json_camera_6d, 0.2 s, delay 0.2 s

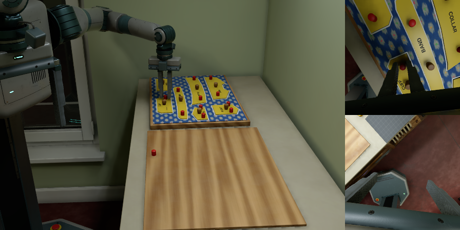R -283 29 767, 2 91 42, -75 29 -60, 128. L -30 -85 1682, 1 91 41, 98 8 -20, 22. Base. Camera 677, -2 -91 -42
{"right": {"position": [-0.283, 0.029, 0.767], "rotation": [0.667, 0.304, -0.681, -0.745, 0.291, -0.600], "gripper": 0.128}, "left": {"position": [-0.030, -0.085, 1.682], "rotation": [0.210, -0.405, 0.890, 0.978, 0.077, -0.196], "gripper": 0.022}, "base": [0.000, 0.000, 0.000]}

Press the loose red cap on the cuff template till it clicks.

{"right": {"position": [-0.283, 0.029, 0.767], "rotation": [0.667, 0.303, -0.681, -0.745, 0.291, -0.600], "gripper": 0.128}, "left": {"position": [-0.030, -0.098, 1.674], "rotation": [0.209, -0.415, 0.885, 0.978, 0.072, -0.197], "gripper": 0.022}, "base": [0.000, 0.000, 0.000]}
